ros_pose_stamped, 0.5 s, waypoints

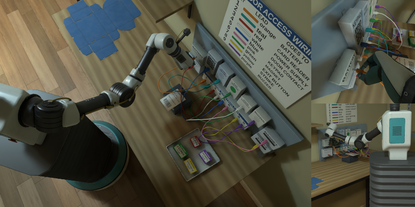R 549 -604 162, 56 -20 -80, -63 -73 -26, 2, tips 16 35 124, 16 58 125, 7 45 62, -11 43 56, -22 42 51. Base. Camera -108 -664 1216, 33 15 -93, 29 -95 -5
pose: {position: {x: 0.5490, y: -0.6041, z: 0.1625}, orientation: {x: -0.875, y: 0.368, z: -0.314, w: 0.015}}
gripper: {position: 0.0015}
thumb: {thumb_x: 0.0161, thumb_y: 0.0352, thumb_z: 0.1238}
index: {index_x: 0.0161, index_y: 0.0582, index_z: 0.1246}
middle: {middle_x: 0.0068, middle_y: 0.0453, middle_z: 0.0624}
ring: {ring_x: -0.0106, ring_y: 0.0427, ring_z: 0.0558}
little: {little_x: -0.0221, little_y: 0.0417, little_z: 0.0510}
base: {forward: 0.0000, left: 0.0000, turn_left: 0.000}

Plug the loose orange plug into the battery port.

pose: {position: {x: 0.5575, y: -0.6094, z: 0.1635}, orientation: {x: -0.868, y: 0.385, z: -0.313, w: 0.022}}
gripper: {position: 0.0000}
thumb: {thumb_x: 0.0174, thumb_y: 0.0470, thumb_z: 0.1201}
index: {index_x: 0.0179, index_y: 0.0460, index_z: 0.1201}
middle: {middle_x: 0.0067, middle_y: 0.0454, middle_z: 0.0624}
ring: {ring_x: -0.0108, ring_y: 0.0429, ring_z: 0.0554}
little: {little_x: -0.0214, little_y: 0.0409, little_z: 0.0517}
